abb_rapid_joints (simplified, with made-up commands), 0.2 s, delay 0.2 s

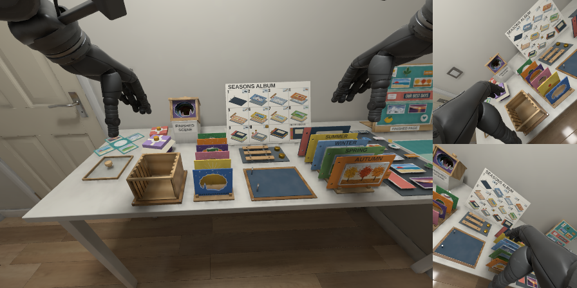R joints 136 46 -81 88 -91 98 -138, 532 -244 305, -1 0 -100, 100 0 -1, 96, tips 15 -12 123, 21 106 124, 4 106 125, -13 107 122, -28 104 102. L joints 144 52 -86 103 96 -97 52, 466 226 291, 0 0 -100, -100 0 0, 96, tips 15 12 123, 21 -106 124, 4 -106 125, -13 -107 122, -28 -104 102. Torso joints 166. Base. Camera 186 8 415, 84 11 -54, 11 -99 -2
T_ROB_R: MoveAbsJ [136.4,45.5,-81.1,87.9,-91.3,97.9,-137.8], v10, fine, tool0;
T_ROB_R: g_MoveTo 96.0;
T_ROB_R: Set_thumb [15.0,-12.0,123.1];
T_ROB_R: Set_index [21.1,105.6,124.2];
T_ROB_R: Set_middle [3.9,106.3,125.3];
T_ROB_R: Set_ring [-12.5,106.7,121.6];
T_ROB_R: Set_little [-28.1,104.3,102.2];
T_ROB_L: MoveAbsJ [143.9,51.7,-86.3,103.3,95.7,-97.4,52.0], v10, fine, tool0;
T_ROB_L: g_MoveTo 96.0;
T_ROB_L: Set_thumb [15.0,12.0,123.1];
T_ROB_L: Set_index [21.1,-105.6,124.2];
T_ROB_L: Set_middle [4.0,-106.2,125.3];
T_ROB_L: Set_ring [-12.5,-106.9,121.5];
T_ROB_L: Set_little [-28.1,-104.4,102.2];
Set_torso [165.9];
Set_base [0.0,0.0,0.0];

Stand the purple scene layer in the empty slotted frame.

T_ROB_R: MoveAbsJ [136.7,45.3,-81.0,88.3,-91.2,98.2,-137.2], v40, fine, tool0;
T_ROB_L: MoveAbsJ [144.1,52.5,-86.1,103.7,95.9,-97.5,51.8], v40, fine, tool0;
Set_base [21.4,-34.5,-0.1];
